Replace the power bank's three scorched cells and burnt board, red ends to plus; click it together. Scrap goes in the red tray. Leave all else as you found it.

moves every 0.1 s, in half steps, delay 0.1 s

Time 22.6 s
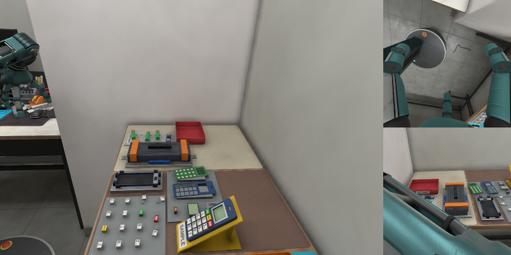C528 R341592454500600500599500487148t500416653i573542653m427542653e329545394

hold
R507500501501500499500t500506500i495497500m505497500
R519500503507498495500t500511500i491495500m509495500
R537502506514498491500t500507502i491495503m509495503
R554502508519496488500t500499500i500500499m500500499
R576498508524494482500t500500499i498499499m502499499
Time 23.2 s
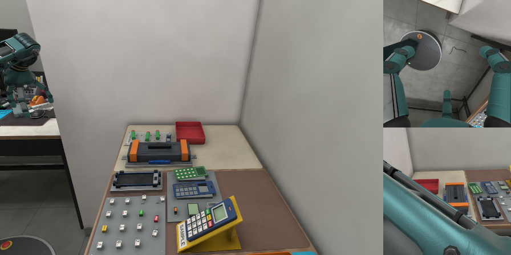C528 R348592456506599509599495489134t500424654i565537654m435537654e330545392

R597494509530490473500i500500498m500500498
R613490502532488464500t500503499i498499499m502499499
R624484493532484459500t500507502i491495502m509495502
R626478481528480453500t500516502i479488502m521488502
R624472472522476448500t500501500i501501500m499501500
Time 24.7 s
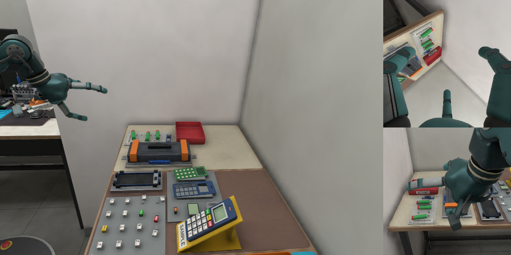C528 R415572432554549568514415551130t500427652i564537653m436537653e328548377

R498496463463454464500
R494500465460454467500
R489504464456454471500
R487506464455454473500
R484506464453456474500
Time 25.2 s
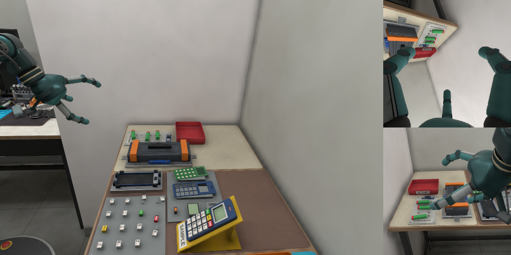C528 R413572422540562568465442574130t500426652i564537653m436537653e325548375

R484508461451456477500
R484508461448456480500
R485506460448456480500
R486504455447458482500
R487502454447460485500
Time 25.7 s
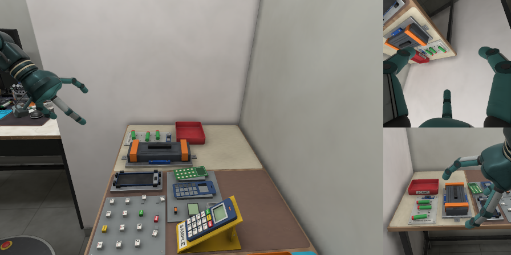C528 R408574411530583547429487569130t500426652i564537653m436537653e321548373

R490498451445460486500
R491494449443460486500
R496490451444464488500
R497486452447468490500
R498484458454474491500
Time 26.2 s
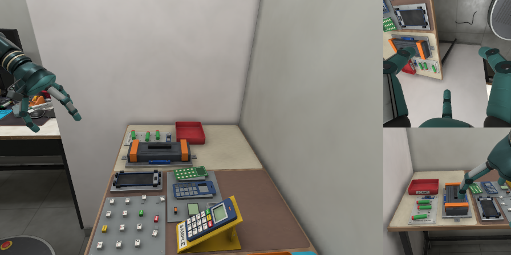C528 R407573397530595512410523538130t500426652i564537653m436537653e318548372

R499484465461478492500
R501488474470484495500
R502490483480490495500
R501494490489494498500
hold
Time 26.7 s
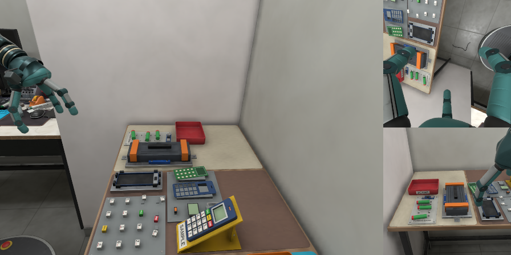C528 R407570390534594493408534519130t500426652i564537653m436537653e317548371

hold
hold
B504500502
B514500508
B528500517
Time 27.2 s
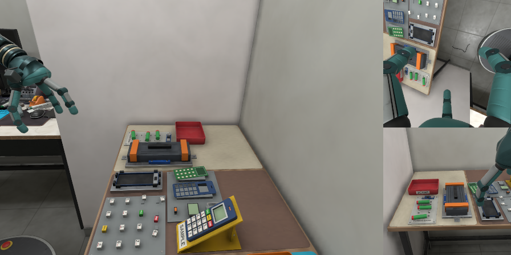C528 R408569391534594493408535518130t500426652i564537653m436537653e319548371

B542501525
B553502531
R510506501 B560502535
B563502535
B563502535
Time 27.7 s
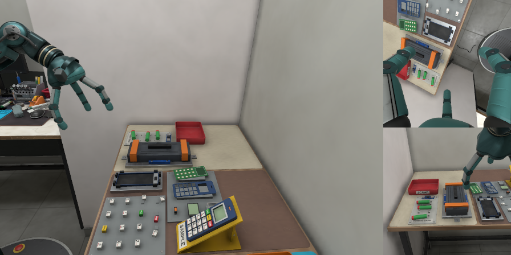C528 R434570401534594497406534507130t500426652i564537653m436537653e346548371

R496498502 B559502534
B552502530
B542501524
B529501516
B514500508
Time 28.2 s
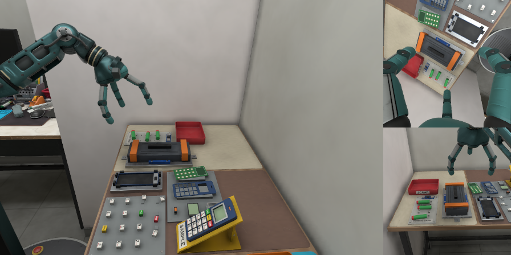C528 R456570413534594500406534498130t500426652i564537653m436537653e371548374

R491496498 B508500503
B515500502
B529500504
B543501507
B553501509
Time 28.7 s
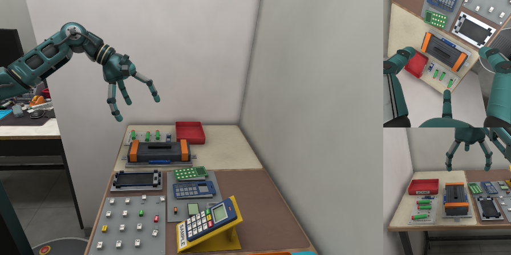C528 R464569415535594501407535496130t500426652i564537653m436537653e383548376

B560501509
B564500508
B563501509
B558501510
B551501508
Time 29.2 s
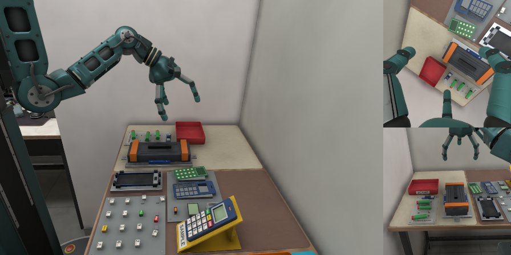C528 R496570423534594502406534493130t500426652i564537653m436537653e414548380

B541500504
B528500503
B513500502
hold
hold
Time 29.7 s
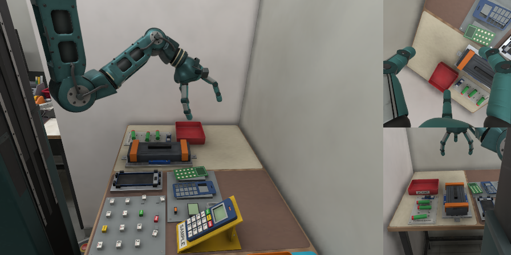C528 R509570426534594503406534492130t500426652i564537653m436537653e427548383

hold
hold
hold
hold
hold
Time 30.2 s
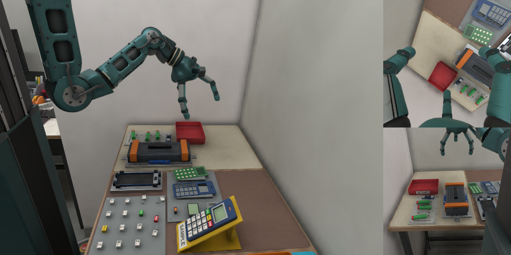C528 R509570426534594503406534492130t500426652i564537653m436537653e427548382

hold
hold
R500506500e500506500
R503520500e500520500
R503536500e500536500
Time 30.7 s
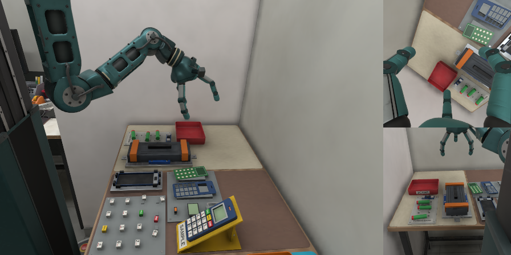C528 R508571426534594503406534492130t500426652i564537653m436537653e427550382

R500548500e499544499
R499556501e496544496
R497552500e497542497
R500542500e500542500
R500540500e500542500
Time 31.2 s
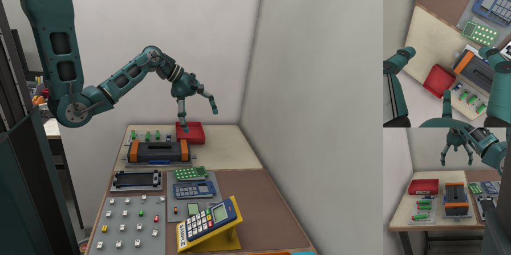C528 R508584426534594503406534492130t500426652i564537653m436537653e426561382

R501540501e500542500
R500540500e500542500
R500540500e501542501
R500532500e503542503
R500518500e504532504
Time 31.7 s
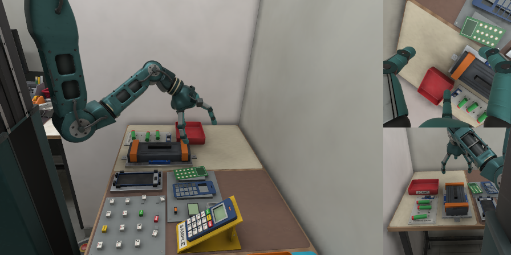C528 R508595426534594503406534492130t500426652i564537653m436537653e426572382

hold
hold
hold
hold
R499504501
R499512504
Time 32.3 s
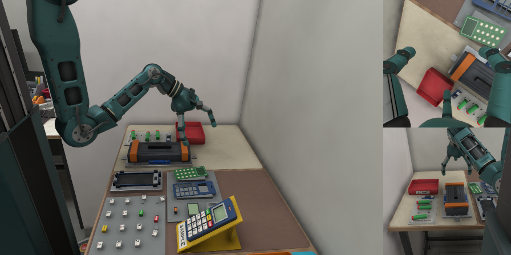C528 R508595426534594503406534492130t500426652i564537653m436537653e427574382

R496536510500498500500
R494558516500496500500
R495566512
R498558506
R500542500
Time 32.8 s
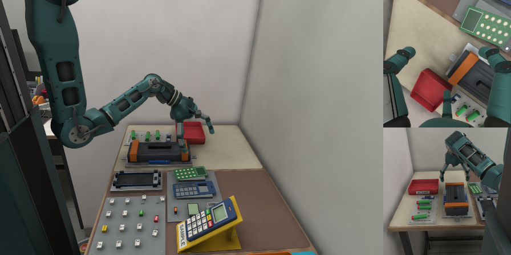C528 R507607429534594503407534490130t500426652i564537653m436537653e425574380

R500524500
R500510500
hold
hold
R500502500t500504500i498499500m502499500
R500504500t500510500i493496500m507496500
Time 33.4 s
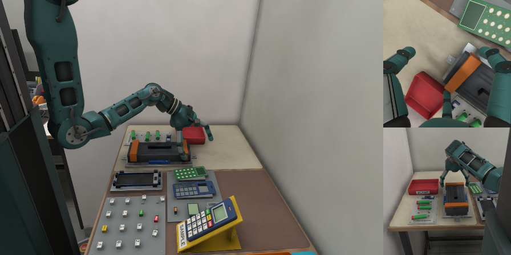C528 R507612429534594503407534490130t500427652i564537653m436537653e424574380

R500504500t500513500i490494500m510494500
Ri490494500m510494500
Ri490494500m510494500
Rt500503500i501500500m499501500
Rt500504500
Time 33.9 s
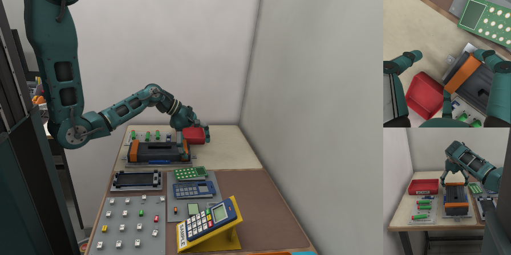C528 R507612429534594503407534490109t500440652i556532652m444532652e424574380

Rt500506500
Rt500507500
Rt500500501i492495501m508495501
Rt500507500i480488500m520488500
Rt500516498i468481496m532481496
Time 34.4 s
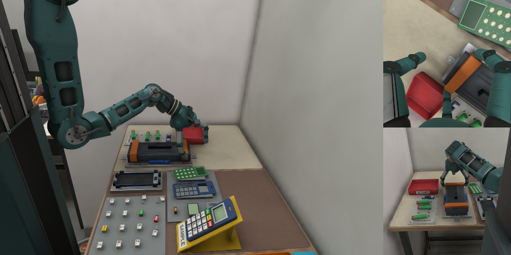C528 R507612429534594503407534490106t500445653i556532653m444532653e424574380

Rt500520497i465480495m535480495
hold
Rt500504499i467481495m533481495
Rt500485502i490494500m511494500
Ri488493499m512493499
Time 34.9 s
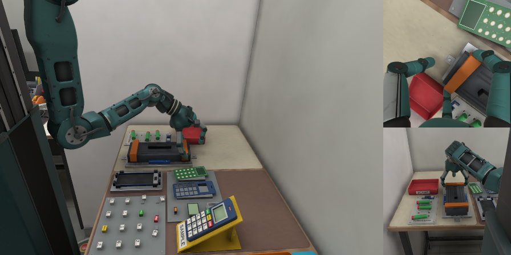C528 R507612429534594503407534490093t500462651i554531653m445532653e424574379

Rt500487502i486492499m515492499
Ri483490499m517490499
R503496500i481489499m519489499
R504492501i480488499m521488499
R504486501i478487498m523487498
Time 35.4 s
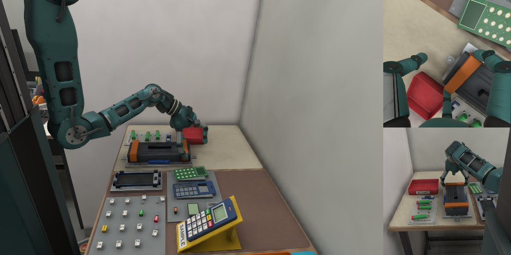C528 R507612429534594503407534490102t500449653i555532652m445532652e424574380

R504482501i476486498m525486498
R501486499i474485497m526485497
R501492499i472484497m528484497
R500496500i471483496m530483496
Ri469482496m531482496
